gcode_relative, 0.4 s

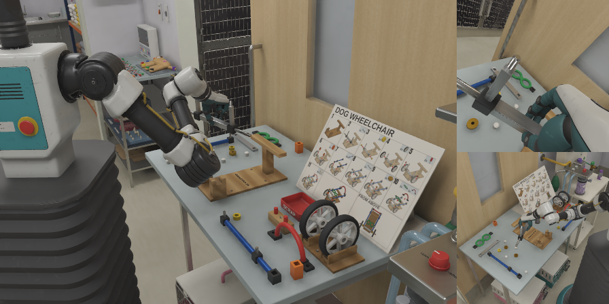R 429 -403 201, 16 0 -99, 76 -64 13, 14, tips 15 31 124, 23 60 126, 6 60 125, -10 42 56, -22 42 51. Base. Camera -986 -572 734, 90 8 -42, 7 -100 -5

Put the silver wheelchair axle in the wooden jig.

G91 G1 X-79.3 Y5.8 Z-34.1 A1.3 B1.9 C-13.2 S0.3
